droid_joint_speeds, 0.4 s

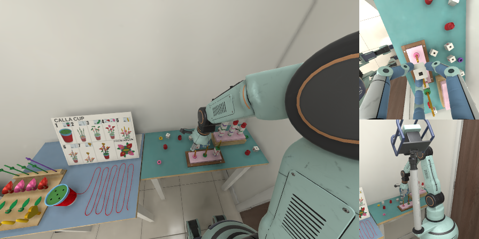R joints -7 9 126 3 29 50, 385 61 964, 13 6 -99, 69 -72 5, 28, tips 0 -21 146, 19 11 146, -19 11 146. Torso joints 272. Base. Camera 53 199 1523, 69 -9 -72, -13 -99 0

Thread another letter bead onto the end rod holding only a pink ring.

[0.00, 0.15, 0.05, 0.02, -0.20, -0.02, 0.91, 0.000, 0.000, 0.000, 0.000, 0.000, 0.000, 0.000, 0.000, 0.000, 0.000, 0.000, 0.000, 0.000]
